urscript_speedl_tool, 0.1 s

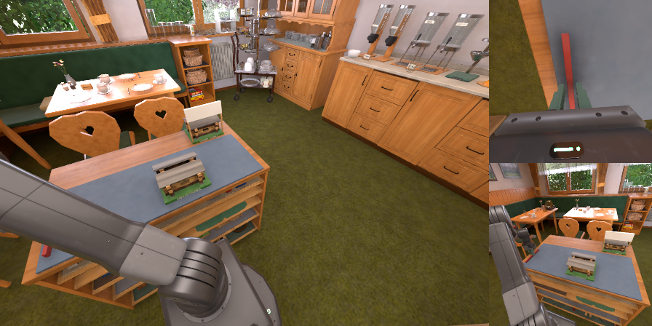R -711 601 276, 0 100 0, 86 0 51, 22. Base. Camera 1402, 0 70 72, 100 0 0

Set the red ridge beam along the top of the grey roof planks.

speedl(in_tool([0.000, 0.000, 0.000, 0.00, 0.00, 0.00]), a=5)
rq_move(205)
set_base([0.000, 0.000, 0.00])
